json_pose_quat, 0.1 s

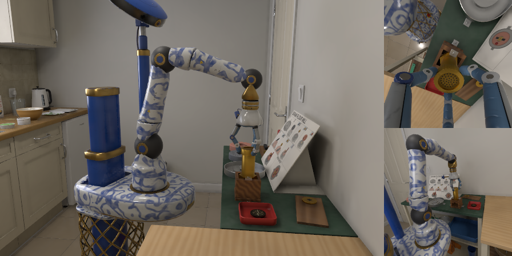R 438 84 179, -1 -1 -100, 96 29 -1, 51, tips 0 -31 146, 30 16 146, -30 18 146. Base. Camera 716 -934 468, -44 88 -20, 89 45 0
{"arm": {"position": [0.438, 0.084, 0.179], "rotation": [0.001, -0.595, -0.804, 0.004], "gripper": 0.051, "thumb": [0.000, -0.031, 0.146], "index": [0.030, 0.016, 0.146], "middle": [-0.030, 0.018, 0.146]}, "base": [0.000, 0.000, 0.000]}

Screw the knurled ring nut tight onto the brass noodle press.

{"arm": {"position": [0.439, 0.084, 0.180], "rotation": [0.001, -0.774, -0.633, 0.002], "gripper": 0.036, "thumb": [0.000, -0.002, 0.132], "index": [-0.008, -0.003, 0.124], "middle": [0.006, -0.005, 0.125]}}
